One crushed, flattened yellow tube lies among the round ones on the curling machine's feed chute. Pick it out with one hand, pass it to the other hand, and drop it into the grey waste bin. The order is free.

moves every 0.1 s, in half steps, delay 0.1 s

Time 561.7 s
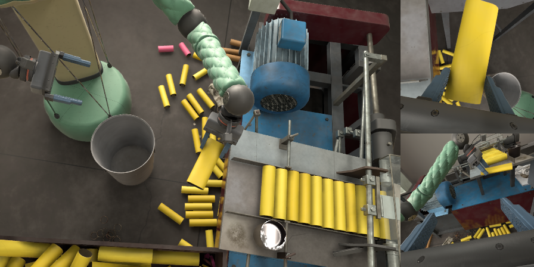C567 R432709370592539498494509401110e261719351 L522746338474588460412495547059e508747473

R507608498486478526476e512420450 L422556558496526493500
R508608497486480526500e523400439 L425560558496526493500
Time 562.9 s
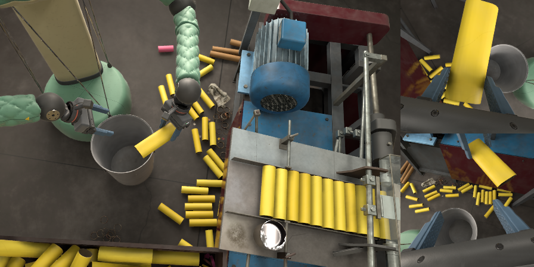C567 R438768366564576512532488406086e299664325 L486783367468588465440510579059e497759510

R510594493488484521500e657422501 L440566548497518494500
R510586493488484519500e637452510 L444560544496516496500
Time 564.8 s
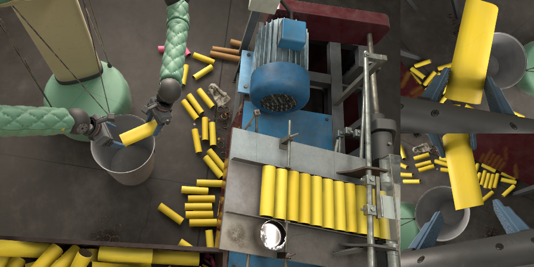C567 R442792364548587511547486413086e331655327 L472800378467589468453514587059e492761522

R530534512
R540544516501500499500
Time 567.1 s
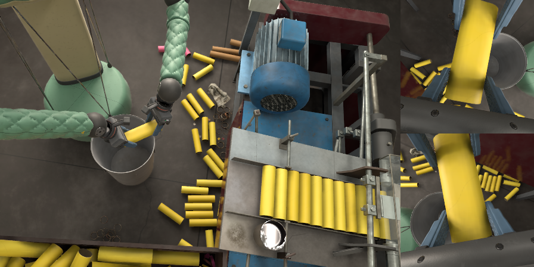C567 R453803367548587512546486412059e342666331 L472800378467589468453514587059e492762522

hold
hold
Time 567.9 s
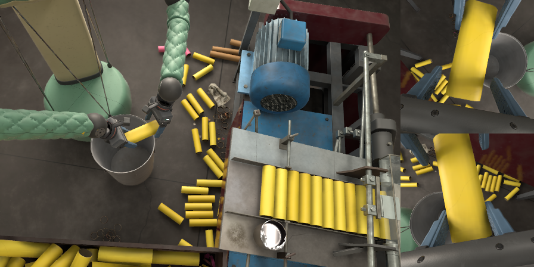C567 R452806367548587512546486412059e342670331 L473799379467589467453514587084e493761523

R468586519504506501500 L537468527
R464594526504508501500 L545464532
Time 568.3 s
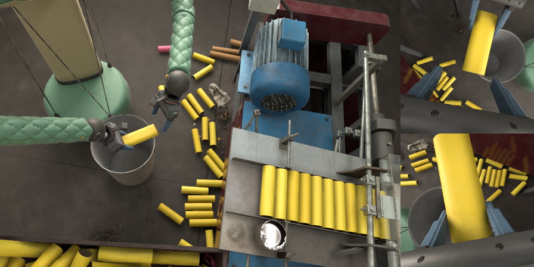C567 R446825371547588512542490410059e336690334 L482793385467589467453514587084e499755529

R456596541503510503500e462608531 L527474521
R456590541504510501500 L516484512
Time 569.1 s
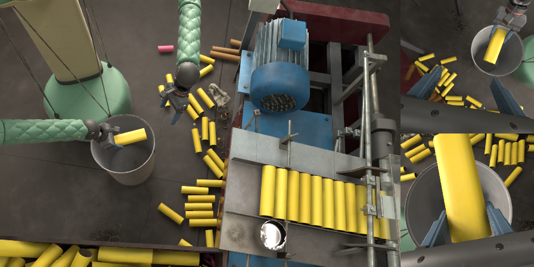C567 R429866388544589511529497404059e321730351 L487789388467589467453514587084e501753532

R472598529503508503500e510570559
R476600525503508503500e520566560
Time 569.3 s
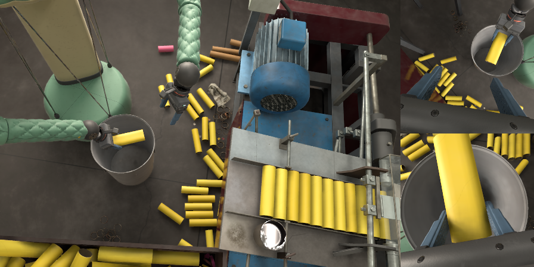C567 R426877391544589511527498404059e321738357 L487789388467589468453514587084e501752532

R483592517
R492570511500502500500
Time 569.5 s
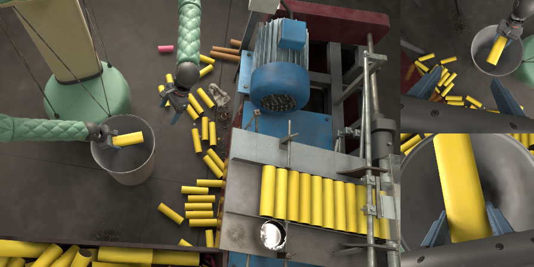C567 R424888393543590511524500403059e323744364 L487789388467589468453514587084e501753532

R493550504500502500500
R496530502
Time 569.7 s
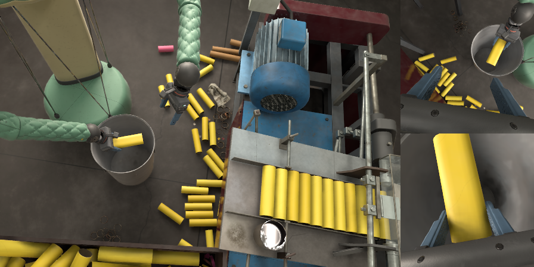C567 R423895394543590510523500403059e325747367 L487789388467589468453514587084e501753532

R499514501
R500502500
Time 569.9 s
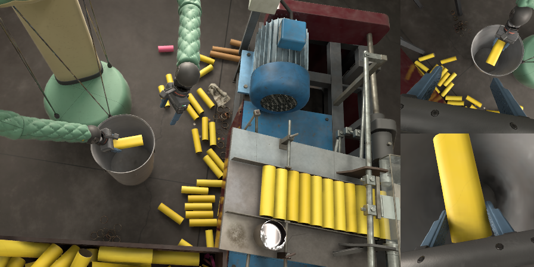C567 R423898394543590510523500403059e326748369 L487789388467589468453514587084e501753532

hold
hold
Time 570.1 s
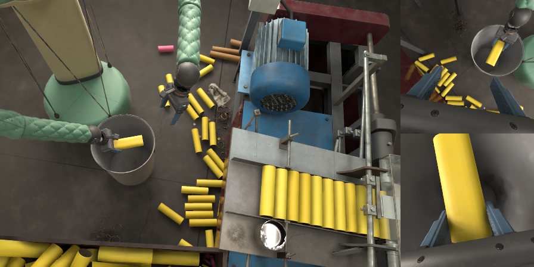C567 R423899394543590510523500403059e326748369 L487789388467589468453514587084e501753532

hold
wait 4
R500496503500500500531
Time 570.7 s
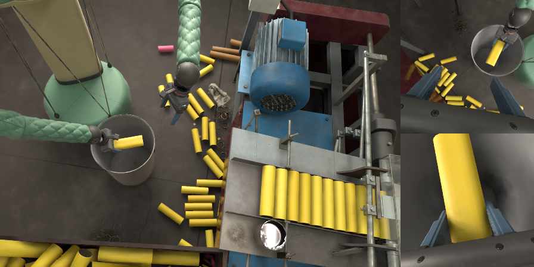C567 R423899394543590510523500403059e326748369 L487789388467589468453514587084e501753532

hold
hold
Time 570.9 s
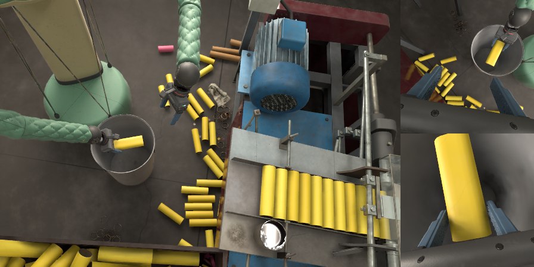C567 R423899394543590510523500403087e327748369 L487789388467589468453514587084e501753532

R497498500
R497492500
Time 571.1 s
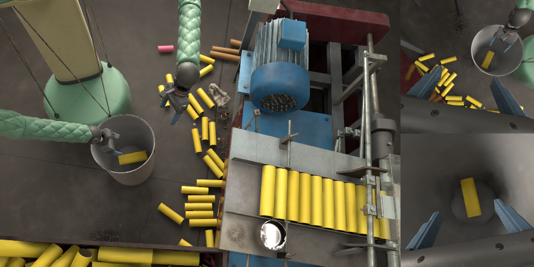C567 R423899394543590510523500403090e327748369 L487789388467589468453514587084e501753532

R499480501
R499462501
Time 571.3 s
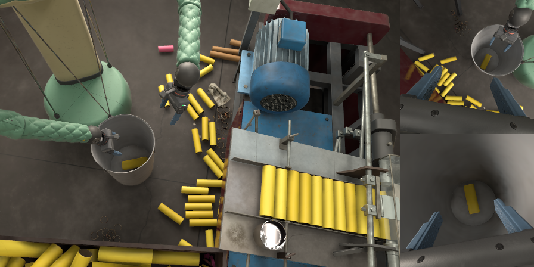C567 R423897394543590510523500403090e326747368 L487789388467589468453514587084e501753532

R496442502e475476471
R493422502e465466461
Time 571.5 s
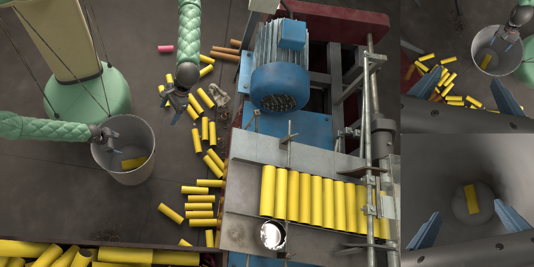C567 R423892394543590510523500403090e322745365 L487789388467588468453514587084e501753532

R493408502
R492404500
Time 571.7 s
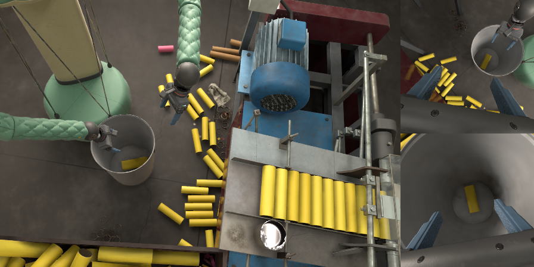C567 R422882394543590510523500403090e317741360 L487789388467589467453514587084e501752532

R490406499 L499496501
R489416500
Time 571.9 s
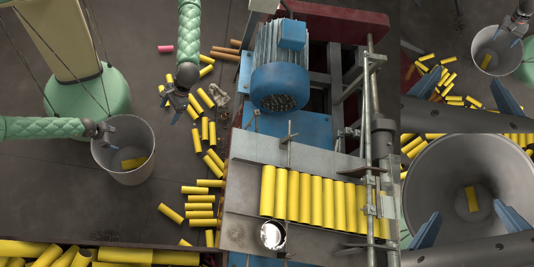C567 R421872394543590510523500403090e313735355 L487789388467589468453514587084e501752532

R492426500e478462468
R492446500e485472478
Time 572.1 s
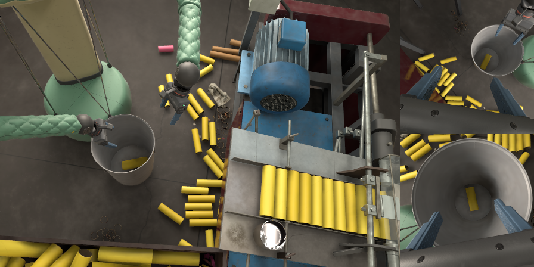C567 R421864393543590510523500403090e310731351 L487789388467589468453514587084e501752532

R493462502
R497478500
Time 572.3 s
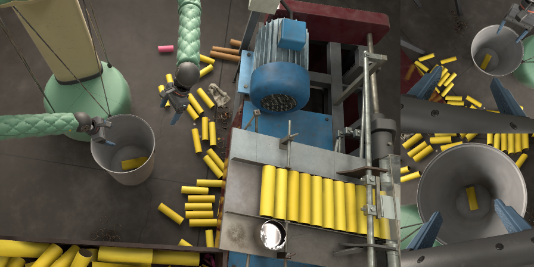C567 R420860393543590510523500403090e308729350 L487789388467589467453514587084e501752532

R499490501
R499496501
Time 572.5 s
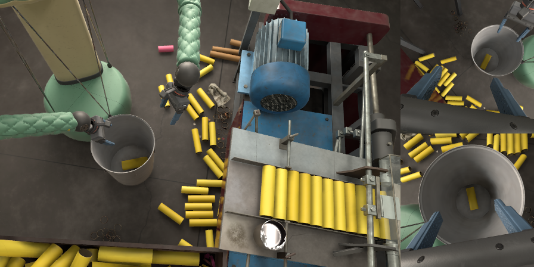C567 R420859393543590510523500403090e308729349 L487789388467589468453514587084e501752532

hold
hold
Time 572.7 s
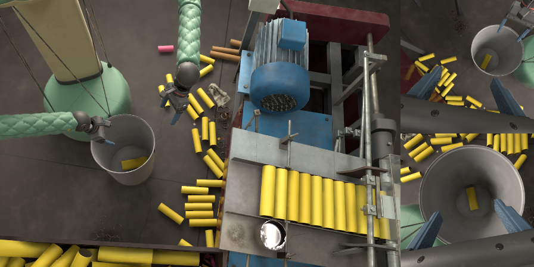C567 R420859393543590510523500403090e308729349 L487789388467589468453514587084e501752532

hold
hold
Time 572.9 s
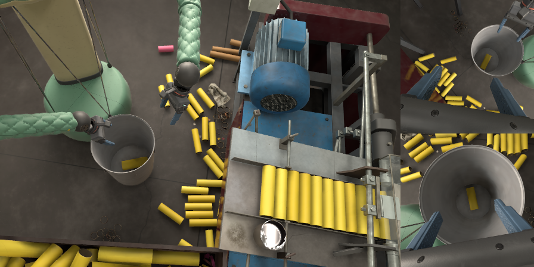C567 R420859393543590510523500403090e308729349 L487789388467589468453514587084e501752532

hold
hold
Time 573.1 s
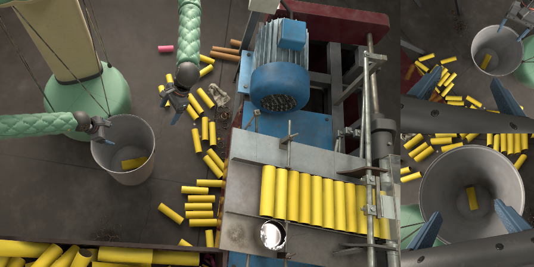C567 R420859393543590510523500403090e308729349 L487789388467589468453514587084e501752532

hold
hold
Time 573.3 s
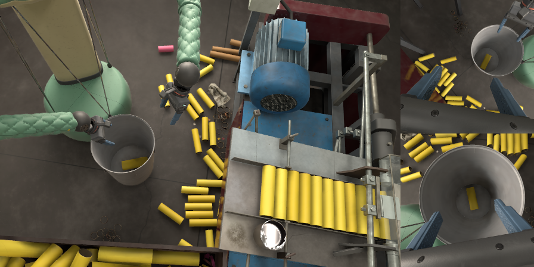C567 R420859393543590510523500403090e308729349 L487789388467589468453514587084e501752532

done
